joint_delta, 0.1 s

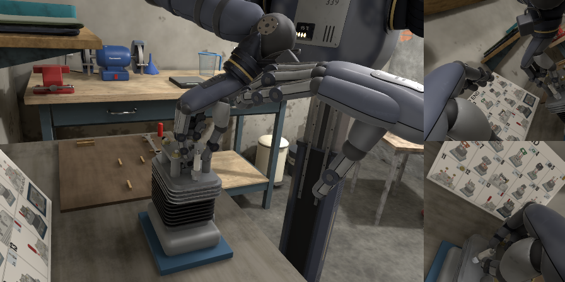R joints 91 6 -105 95 57 -98 125, 528 10 1071, 5 -3 -100, 83 -55 6, 6, tips 15 32 124, 16 62 125, 6 44 74, -10 41 65, -22 39 59. L joints 52 36 -27 64 120 -87 -74, 594 197 1166, 3 -65 -76, -4 76 -65, 96, tips 15 12 123, 21 -106 124, 4 -107 125, -13 -107 121, -28 -103 103. Torso joints 838. Base. Camera 895 335 1286, -72 -58 -36, -65 76 7

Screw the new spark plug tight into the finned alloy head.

R525574468590428650343499t500500500i500500500m500500500r500499501l500500500 L499499499499499500499500t500499501i500500500m500501500l500498500 B500500500
